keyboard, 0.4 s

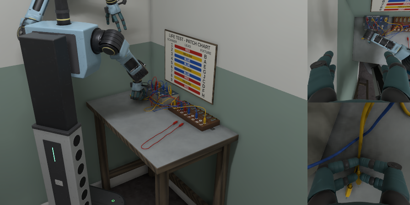R -110 855 1824, 5 100 -2, -45 0 -89, 0, tips 19 -6 110, 19 6 111, -19 9 109, -19 -10 109. L -221 354 1786, 9 96 27, 59 17 -79, 112, tips 19 66 131, 19 -66 131, -19 -66 131, -19 66 131. Base. Camera 853, -1 43 90, 100 2 0

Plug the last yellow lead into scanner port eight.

R> r15 thumb 0 1 -2 index 0 -3 -3 middle 0 -3 -3 ring 0 3 -2
